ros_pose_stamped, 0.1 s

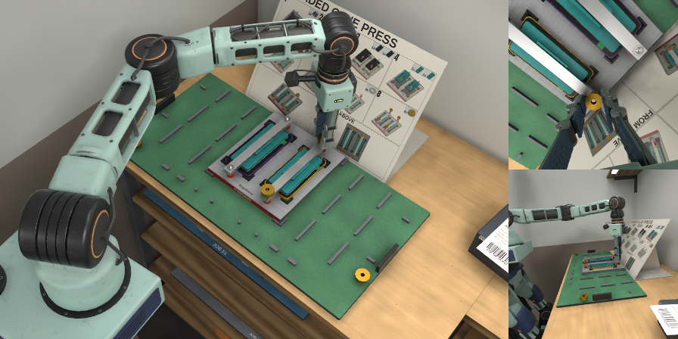R 626 -123 77, -1 0 -100, 66 75 0, 27. Base. Camera -250 -516 1137, 52 34 -78, 56 -83 1
pose: {position: {x: 0.6256, y: -0.1229, z: 0.0774}, orientation: {x: -0.352, y: -0.936, z: 0.001, w: 0.005}}
gripper: {position: 0.0273}
base: {forward: 0.0000, left: 0.0000, turn_left: 0.000}

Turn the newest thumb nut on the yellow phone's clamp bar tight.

pose: {position: {x: 0.6247, y: -0.1237, z: 0.0758}, orientation: {x: -0.354, y: -0.935, z: 0.004, w: 0.007}}
gripper: {position: 0.0003}
base: {forward: -0.0001, left: 0.0002, turn_left: 0.000}
